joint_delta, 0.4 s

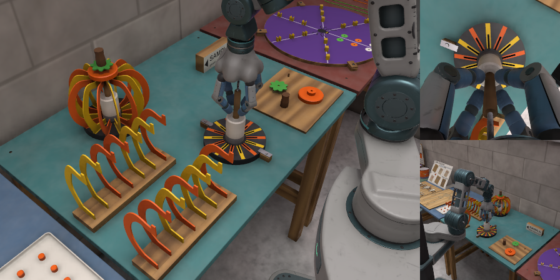R joints 81 -70 12 115 0 52 -148, 419 -228 131, -1 0 -100, -73 68 0, 27, tips 0 -23 158, 22 0 157, 0 23 158, -22 0 157. Torso joints 579. Base. Camera 249 542 748, 22 -70 -69, -95 -30 1

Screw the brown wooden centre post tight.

R504498499502496494442497t500503500i497500500m500497500r503500500 B500500500
